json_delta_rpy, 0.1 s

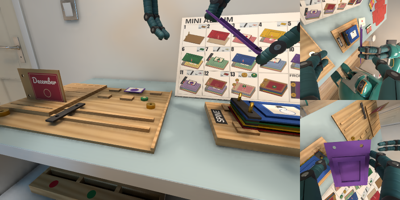R 475 46 1046, 11 61 -78, 24 75 62, 96, tips 0 -59 146, 12 53 146, -12 54 146. L 505 159 1095, -8 -67 -74, -20 -71 67, 110, tips 0 65 146, 12 -63 147, -12 -63 147. Base. Head 30 21. Camera 185 46 1020, 81 47 -36, 50 -87 0

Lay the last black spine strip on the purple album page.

{"right": {"position": {"x": 2.4, "y": -5.1, "z": -4.8}, "rotation": {"roll": -1.5, "pitch": 1.4, "yaw": -3.0}, "grip": 0.64}, "left": {"position": {"x": -9.2, "y": 11.5, "z": -6.1}, "rotation": {"roll": 2.0, "pitch": -1.3, "yaw": -3.0}, "grip": 0.87}}
